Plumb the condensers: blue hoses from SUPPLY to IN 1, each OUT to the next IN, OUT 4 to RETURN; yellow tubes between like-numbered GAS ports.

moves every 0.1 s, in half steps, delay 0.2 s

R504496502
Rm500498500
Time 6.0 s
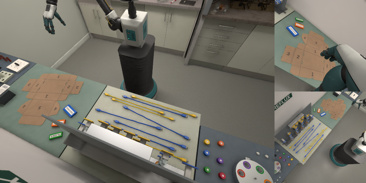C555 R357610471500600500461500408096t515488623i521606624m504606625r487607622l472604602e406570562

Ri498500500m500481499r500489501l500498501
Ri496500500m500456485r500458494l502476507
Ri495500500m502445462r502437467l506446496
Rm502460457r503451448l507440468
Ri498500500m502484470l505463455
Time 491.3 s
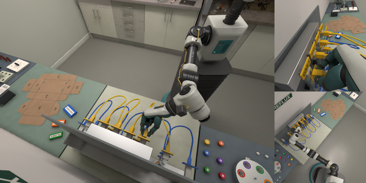C555 R504628288468573439411500546002t511535624i516559627m507546563r490543555l478542550e570639366

hold
hold
hold
R503500493
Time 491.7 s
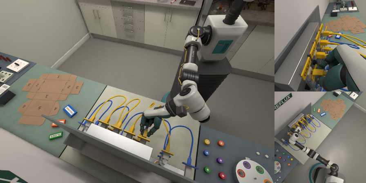C555 R504628288468572439412500547001t510536624i515559627m507546563r490543555l478542550e570638366

R503498499t507525490i506470487
R502498501t502509497i502489497
R502498501t500499500i500501500
R504498506500490500500t500497500i500503500
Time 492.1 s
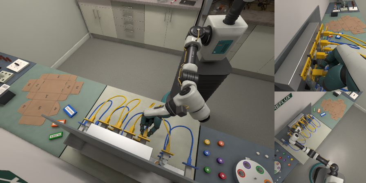C555 R504627288468572439411500546002t511535624i515559627m507546563r490543555l478542550e570638366

R507498514503480499500t500496500i500504499
R506498522503476499500t502491500i499508498m500498504r500498504l500498504
R507496525501476498500t503493500i499506498m500499504l501497504
R509498524501474498500t504497500i500502499m500500505r500498506l500499504
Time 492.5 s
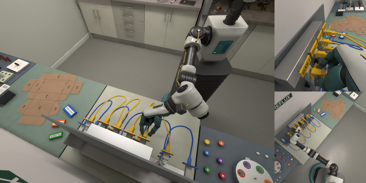C555 R505628289474573437407500538008t510531624i515563626m507545563r490543556l478542550e568642367

R509498519502476501500t503506500i500495500m499499508r500499508l501499506
R505498513502482501500t502506500i500496500r500499506
R503498508502490501500i500496500
R505496504500496500500t500503500i500495500
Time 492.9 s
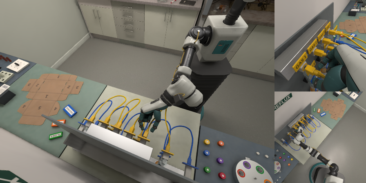C555 R506628293486574434402500521010t514529624i515566625m506543571r490540564l479539557e564649372

Rt500503500m500501501
R503496503t500503500i501495500
R501496503t500503500i501495500
R501494498t500499500i500499500
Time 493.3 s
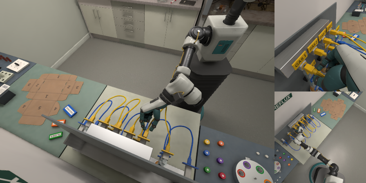C555 R507628294488574434402500518003t515534624i515561625m506543574r490540566l479539559e562650373

R500494491t501508498i501491497m500500499r500500499
R501496487t500503500i500499500m500499500r500500501
R502498486t501510497i502490497m500500499r500500499l500500499
R503500479t503521491i504479490m500500497r500500497l500500498
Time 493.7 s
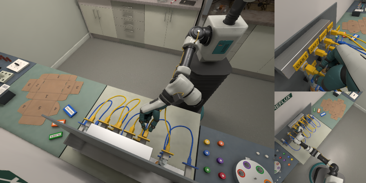C555 R506628293488574434402500518000t515536624i516556625m506544574r490540566l479539559e562649372

R502504475t504528487i506472486m500500497l501500497
R504506471t503524489i505476488m500500497r500500497
R504506467t503523490i505476489m500500497r500500497l501501498
Rt503522491i504477490m500500497l500500498
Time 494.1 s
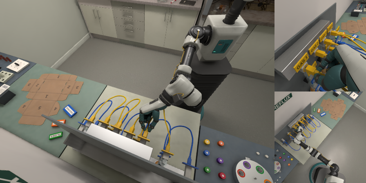C555 R505628292487574434402500519000t515538623i516555625m506544571r490540563l479539557e563647371

Rt503520492i504479491m500500497r500500497l500500498
R505502474498496499500t503518493i504480491m500500497l500500498
Rt502515494i503483493m500500497r500501497l500501498
R506502476t502514495i503485494r500500498
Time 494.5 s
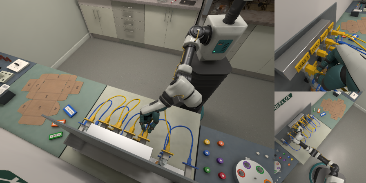C555 R505628291487575435402500520000t515539623i516555625m506544568r490540560l479539554e564646371

R504500491497498501500t502508497i502491496m500500501r500500501l500500501
R503498503499500502500t501496500i500504499m500500502r500498503l501499504
R504492511t501488501i499512500m500500507r500500506l500499503
R506484516t501487502i499513501
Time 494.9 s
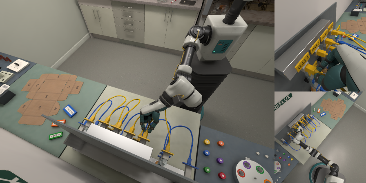C555 R506628292486574435402500520000t515538623i516555625m506544567r490540559l478540553e564647371

R507460523i499513501m500500505r500501503l500500502
R509440530t499494500i499508500r500500502
R517430545t500489500i500510500r500500502
R525434557l500500502
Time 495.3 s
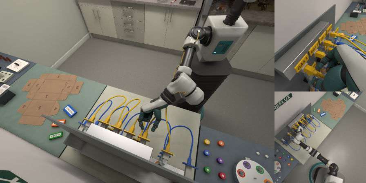C555 R507624294486575435402499520016t515526625i515569625m506544573r490540564l478539557e563647371

R528434565
R529436568t500498500
R529442563
R526448555
